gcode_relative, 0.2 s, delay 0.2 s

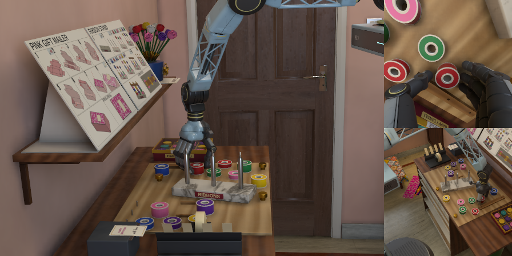R 722 -210 41, 2 2 -100, 88 48 3, 63, tips 0 -48 176, 30 40 178, 0 39 178, -30 39 178. Camera 799 1703 680, -3 -97 -25, -100 5 -4

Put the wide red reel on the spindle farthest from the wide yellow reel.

G91 G1 X0.1 Y0.0 Z1.0 A0.0 B0.0 C0.0 S35.9
M100 (thumb) 0.0 -1.5 -0.9
M100 (index) 0.0 -3.3 -0.4
M100 (middle) 0.0 -3.4 -0.4
M100 (ring) 0.0 -3.6 -0.4
